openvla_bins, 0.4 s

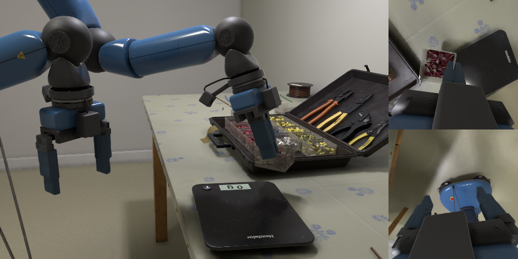R -197 78 619, -1 96 28, -59 22 -78, 94. L 143 41 685, 32 95 7, -52 24 -82, 3. Camera 326, 0 -96 -28

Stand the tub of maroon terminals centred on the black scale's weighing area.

128 128 128 128 128 128 255 90 147 71 126 179 142 10
